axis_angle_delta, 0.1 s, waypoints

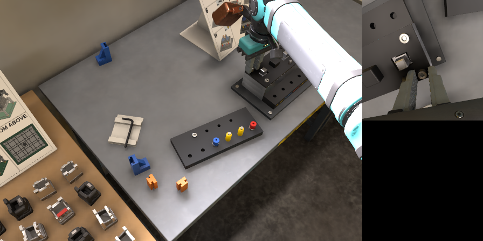R 641 -460 96, 0 1 -100, 39 92 1, 19. Camera 428 200 823, 32 -44 -84, -81 -59 0

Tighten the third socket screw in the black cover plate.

position: 0.0 0.0 0.0; rotation: 0.00 0.00 1.00 47.7
